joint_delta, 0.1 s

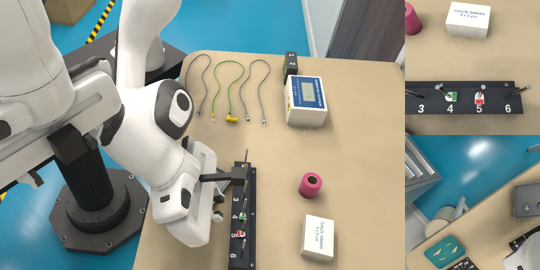R joints 12 0 5 108 0 72 16, 599 -202 345, 0 0 -100, 0 100 0, 80. L joints 26 45 14 79 -57 57 -76, 731 -15 123, 50 36 -79, 59 -81 0, 27. Camera 939 -289 725, -45 49 -75, 74 67 0

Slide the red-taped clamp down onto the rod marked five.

L486439504579500487513500
